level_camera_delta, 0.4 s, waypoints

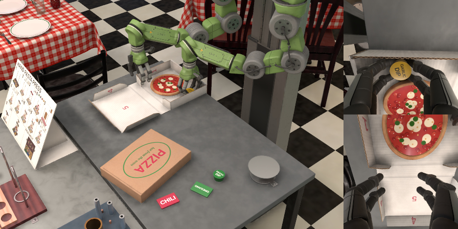R -188 1146 1695, 0 100 0, 60 0 -80, 75, tips 18 -45 147, 18 45 147, -18 45 147, -18 -45 147. L 49 1221 1666, 0 100 0, -81 0 -59, 26, tips 19 21 146, 18 -22 146, -18 -21 145, -18 20 146. Base. Camera 1241, -2 63 77, 100 3 0

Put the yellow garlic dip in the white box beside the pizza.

R500500500500500500501t500500500i500500500m500500500r500500500 L500498499500500500503t500501500i500499500m500499500r500501500 B500500500
